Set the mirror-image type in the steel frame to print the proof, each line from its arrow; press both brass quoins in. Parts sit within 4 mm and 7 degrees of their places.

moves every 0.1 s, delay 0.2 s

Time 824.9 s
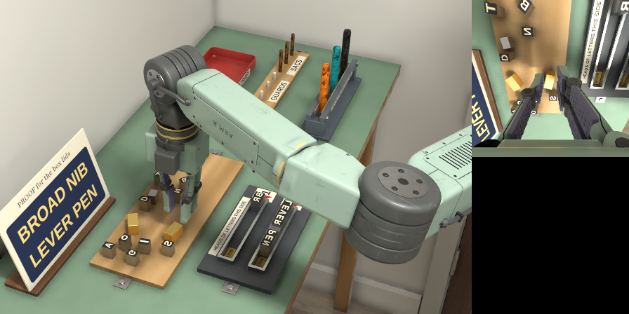C538 R480704474499600502593502463020e551651416

R466505488
R479505492
hold
R498501499
hold
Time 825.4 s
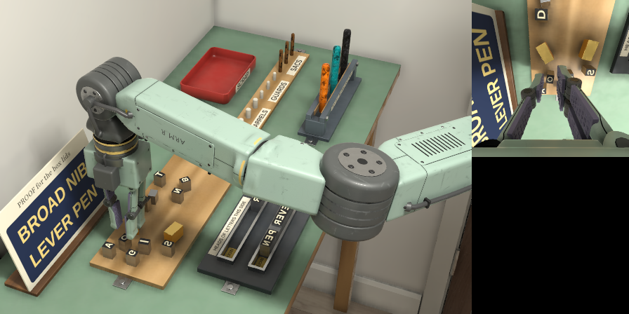C538 R464705468500600500593500464020e544652424

hold
R500502500
R500504500500499500500
R500505500
R499506501
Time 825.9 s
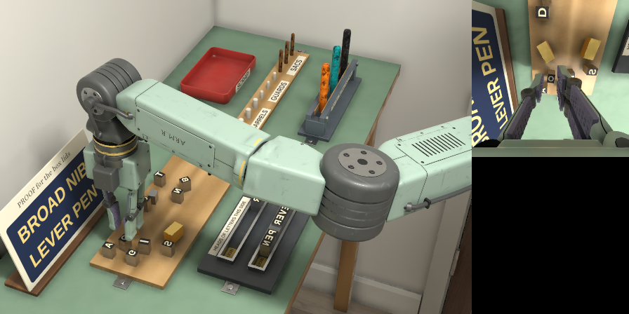C538 R465706468500600500593500464020e544652424

R500506501
R500506500
R500505499
R500505500
R500505500
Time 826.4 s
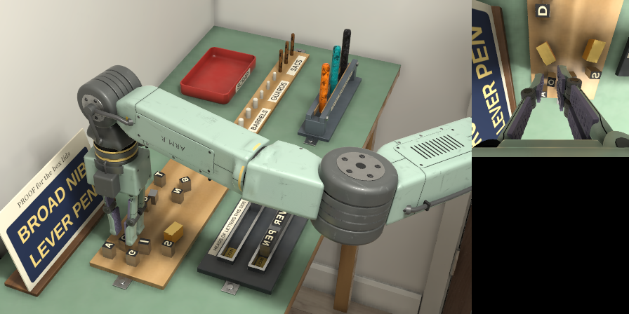C538 R464709468500600500594500465020e544654424

R500505500
hold
hold
hold
R500500500500500500489
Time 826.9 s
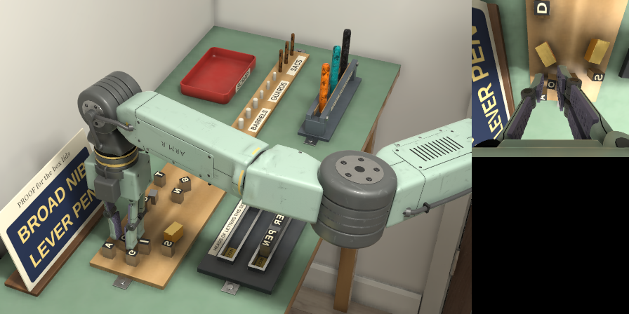C538 R464711468500600500594500465020e544655424

hold
hold
hold
hold
hold
R500498500
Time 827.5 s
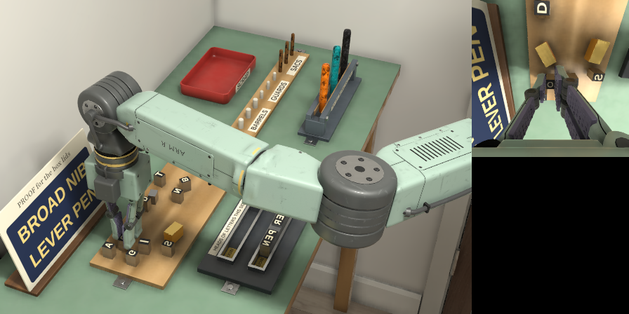C538 R464711468500600500594500465012e544655424

R500492500
R500485500
R500483500
R502483501500498500500
R509487503500492500500
R518492505500483500500
